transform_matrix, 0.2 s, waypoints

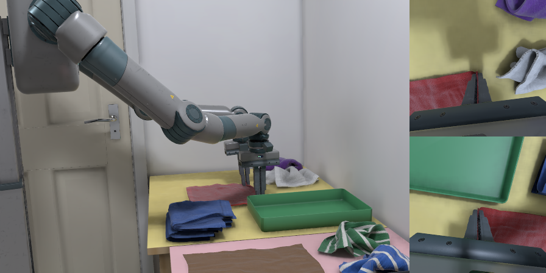R 685 -121 776, 0 0 -100, -97 23 0, 4. L 729 92 776, 7 -1 -100, 97 -23 7, 5. Base. Camera 7 -1509 1267, 33 93 -17, 94 -34 -5
right matrix: -0.230 -0.973 0.001 0.685 -0.973 0.230 -0.002 -0.121 0.001 -0.002 -1.000 0.776; gripper: 0.004
left matrix: 0.231 0.970 0.071 0.729 0.973 -0.230 -0.014 0.092 0.002 0.073 -0.997 0.776; gripper: 0.005
base: 0.000 0.000 0.000

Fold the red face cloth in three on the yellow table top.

right matrix: -0.229 -0.973 -0.002 0.680 -0.973 0.229 -0.003 -0.121 0.003 0.001 -1.000 0.772; gripper: 0.006
left matrix: 0.229 0.971 0.066 0.725 0.973 -0.229 -0.013 0.094 0.003 0.067 -0.998 0.773; gripper: 0.007
